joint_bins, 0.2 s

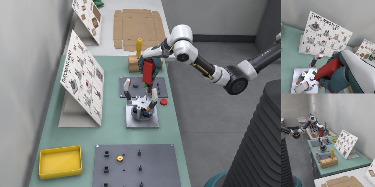R joints 50 -5 82 -27 -99 32, 615 -261 277, 4 1 -100, 76 -65 2, 35, tips 19 22 124, 20 73 126, 4 72 125, -12 68 121, -27 68 109. Torso joints 397. Base. Camera 916 667 1013, -21 -72 -66, -97 23 6

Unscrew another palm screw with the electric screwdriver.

120 128 144 127 121 123 53 128 128 128 128 128 128 128 128 128 128 128 128 128 128 128 128 128 128 128
